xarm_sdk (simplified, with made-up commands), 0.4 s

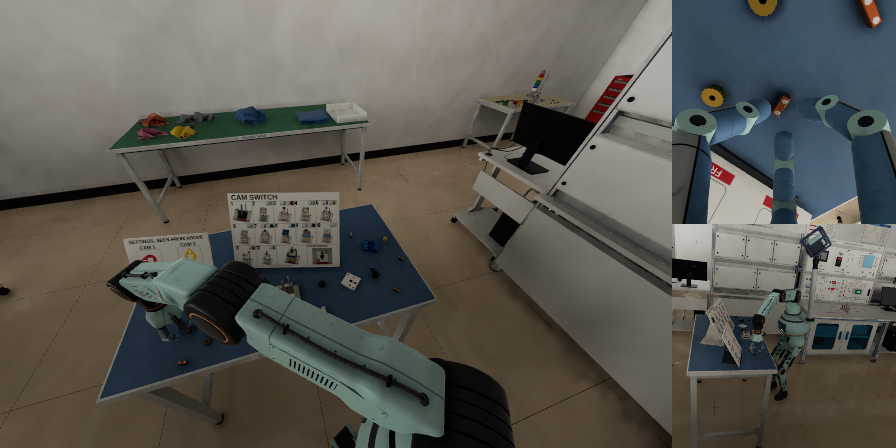R 556 392 39, 0 0 -100, 14 99 0, 26, tips 0 -21 147, 18 11 147, -18 11 147. Base. Camera 40 164 748, 61 -41 -68, -56 -83 0
arm.set_servo_cartesian([555.6, 391.8, 38.6, 179.9, 0.1, 171.8])
arm.set_gripper_position(158)
arm.move_thumb(0.0, -21.0, 146.5)
arm.move_index(18.5, 10.5, 146.8)
arm.move_middle(-18.4, 10.7, 146.9)
base.move(0.0, 0.0, 0.0)

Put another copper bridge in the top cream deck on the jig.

arm.set_servo_cartesian([557.2, 392.0, 16.0, 179.9, 0.1, 171.3])
arm.set_gripper_position(154)
arm.move_thumb(0.0, -21.2, 146.6)
arm.move_index(17.8, 10.7, 146.1)
arm.move_middle(-18.3, 10.8, 146.5)
base.move(0.1, 0.0, 0.0)
